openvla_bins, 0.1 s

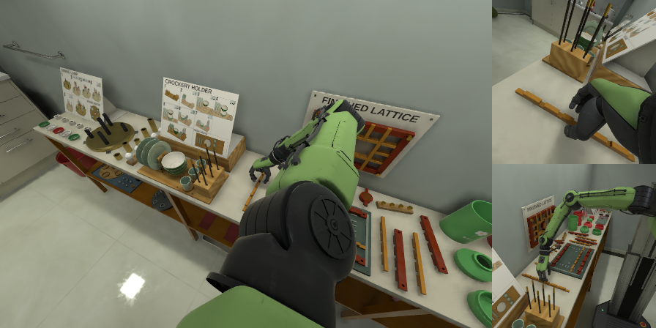R 66 75 864, 0 79 61, -92 -24 30, 35, tips 15 22 124, 24 72 125, 6 72 125, -10 40 66. Base. Head -65 48. Camera 748, 0 -67 -74

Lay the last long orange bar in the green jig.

124 127 129 130 132 129 77 128 131 128 128 125 128 128 125 128 128 128 128 128 128 128 128 128
